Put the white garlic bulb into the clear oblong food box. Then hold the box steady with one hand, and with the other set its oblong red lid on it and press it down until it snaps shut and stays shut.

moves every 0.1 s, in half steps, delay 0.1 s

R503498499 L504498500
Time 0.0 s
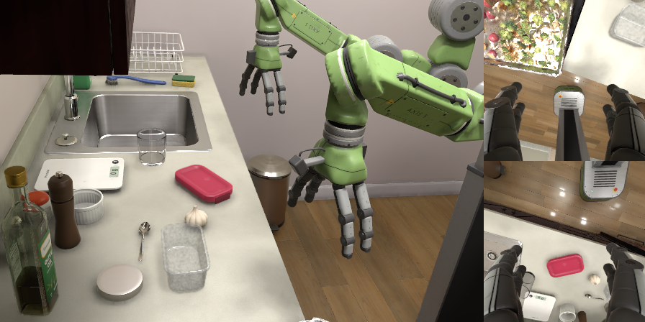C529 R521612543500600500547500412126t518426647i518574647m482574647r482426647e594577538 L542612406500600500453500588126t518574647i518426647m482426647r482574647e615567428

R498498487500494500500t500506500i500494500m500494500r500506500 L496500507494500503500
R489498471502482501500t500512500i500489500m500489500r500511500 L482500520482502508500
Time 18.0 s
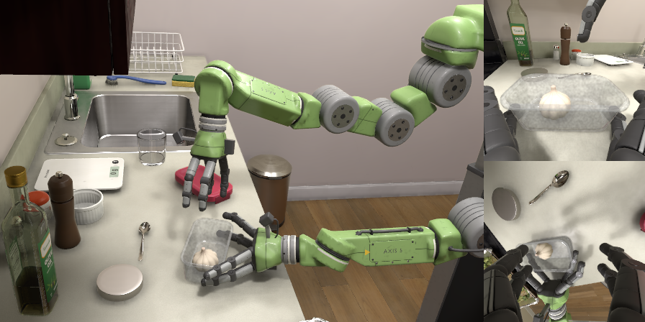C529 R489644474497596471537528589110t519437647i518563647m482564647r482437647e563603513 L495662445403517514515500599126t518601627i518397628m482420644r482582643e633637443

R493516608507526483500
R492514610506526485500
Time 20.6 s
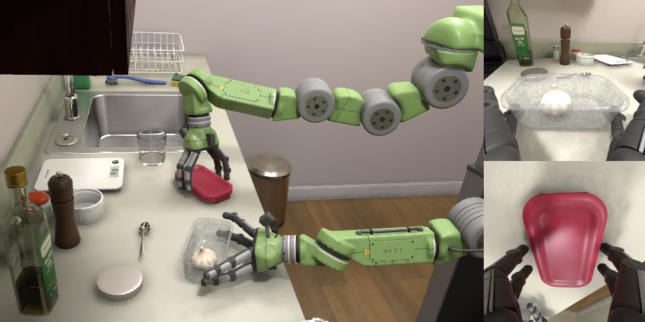C529 R486665522512597478575505566110t519437647i518563647m482564647r482437647e556607535 L495662445403518514514500599126t518601627i518397628m482420644r482582643e633637443

Rt500512500i500489500m500489500r500511500
Ri500489500m500489500r500511500
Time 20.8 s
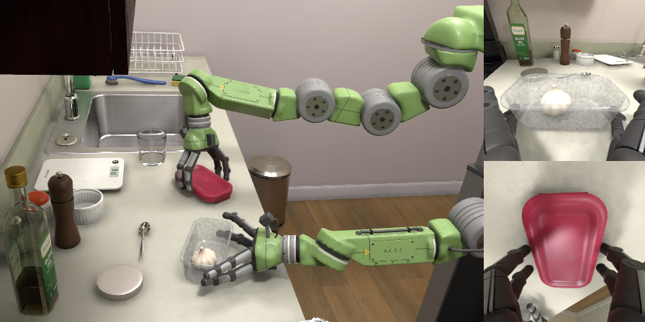C529 R486665522512597478575505566096t518445647i518557647m482557647r482443647e556607535 L495662445403518514515500599126t518601627i518397628m482420644r482582643e633637443

Rt500494500i500499500m500499500r500499500
Rt500505501i500484501m500485501r500515501
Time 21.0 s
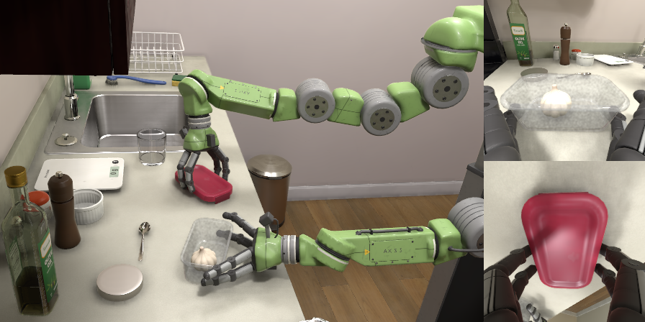C529 R486665522512597478575505566094t519446647i518556647m482556647r482445647e556607535 L495662445403518514515500599126t518601627i518397628m482420644r482582643e633637443

Rt500518501i500469499m500469499r500532499
Rt500528499i500457494m500457494r500545494
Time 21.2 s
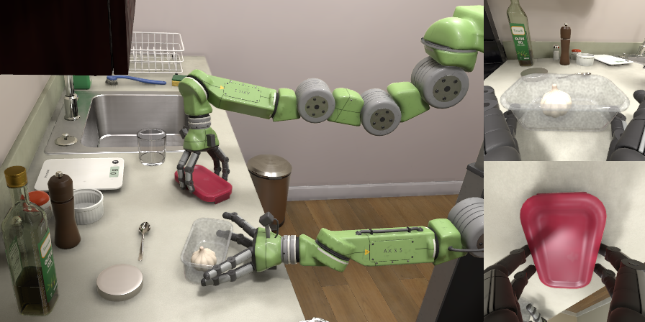C529 R486665522512597478575505566094t518444647i518554647m482554647r482444647e556607535 L495662445403518514515500599126t518601627i518397628m482420644r482582643e633637443

hold
hold
R504476497e496496498 Le496500500
